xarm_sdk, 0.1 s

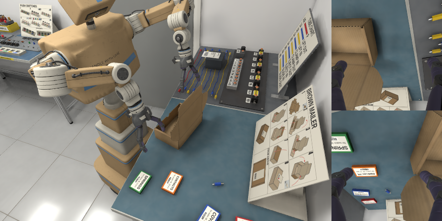R 494 -182 974, 39 1 -92, -3 100 0, 109, tips 0 -63 147, 0 63 147. L 454 177 1004, 30 -15 -94, 4 99 -15, 126, tips 0 74 146, 0 -74 147. Base. Camera 895 -563 1643, -47 55 -69, 81 59 -8
right.set_servo_cartesian([494.1, -182.4, 974.0, -179.8, 22.7, -178.2])
right.set_gripper_position(734)
right.move_thumb(0.0, -62.9, 146.6)
right.move_index(0.0, 62.6, 146.9)
left.set_servo_cartesian([453.9, 176.6, 1004.3, -171.1, 17.5, -179.7])
left.set_gripper_position(850)
left.move_thumb(0.0, 74.3, 146.1)
left.move_index(0.0, -73.8, 146.6)
base.move(0.0, 0.0, 0.0)

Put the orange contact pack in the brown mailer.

right.set_servo_cartesian([520.8, -220.6, 964.6, -179.9, 23.8, -176.8])
right.set_gripper_position(665)
right.move_thumb(0.0, -56.7, 147.6)
right.move_index(0.0, 51.7, 147.9)
left.set_servo_cartesian([454.2, 175.3, 1004.3, -171.2, 17.5, -179.7])
left.move_thumb(0.0, 75.0, 145.9)
left.move_index(0.0, -73.9, 146.6)
base.move(0.0, 0.1, 0.0)
